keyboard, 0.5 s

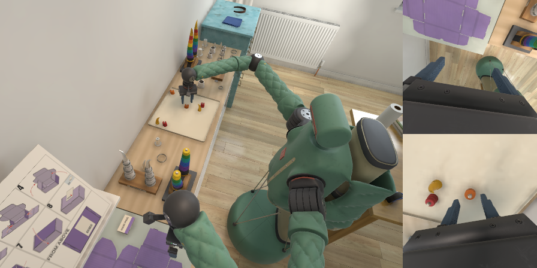R 10 1040 1129, 0 100 0, -96 0 -27, 49. L 7 753 213, 0 100 0, 23 0 97, 110. Base. Camera 1102, 8 77 63, 100 -10 0

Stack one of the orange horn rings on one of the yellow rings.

R> a1 f31 q2
